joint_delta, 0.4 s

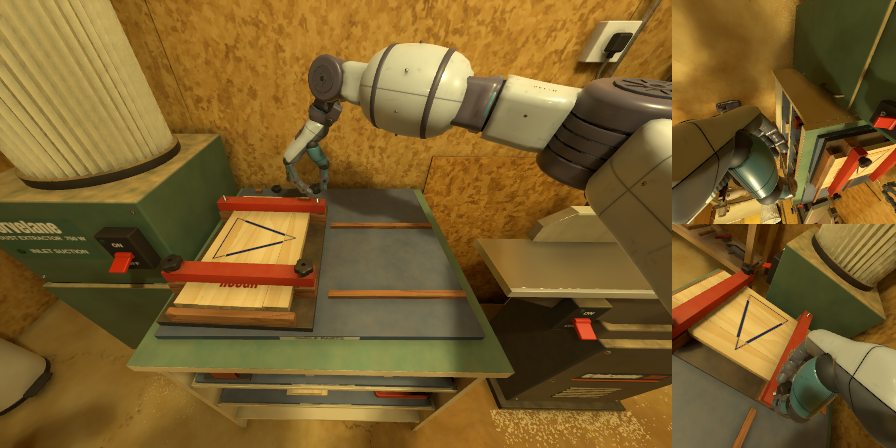R joints 132 22 -90 80 106 -74 -30, 793 59 938, -1 -26 -97, 5 96 -26, 23, tips 22 35 153, 30 74 154, 6 83 154. L joints 109 140 -97 130 147 -60 83, 297 474 912, 51 -86 0, 0 0 100, 45, tips 21 -25 153, 30 -90 154, 6 -90 155. Torso joints 295. Base. Head 0 40. Camera 259 0 1254, 77 0 -64, 0 -100 0

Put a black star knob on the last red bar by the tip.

R497500499504497503503485t503522493i499488496m500489496 L500500500500500500500501t500500500i500500500m500500500 B500500500 E500500
